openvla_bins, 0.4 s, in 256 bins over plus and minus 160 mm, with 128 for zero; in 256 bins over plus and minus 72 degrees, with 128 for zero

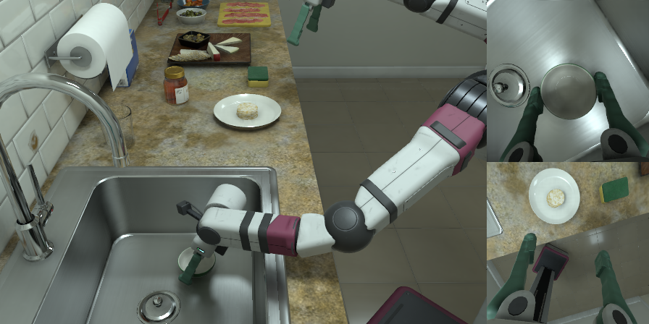R 150 -323 1083, -21 71 67, 51 -50 70, 100. L -105 224 976, -34 67 66, 37 -55 75, 86. Camera 1522, 0 -81 -58

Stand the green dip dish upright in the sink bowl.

128 128 128 128 128 128 255 128 132 130 128 128 128 178
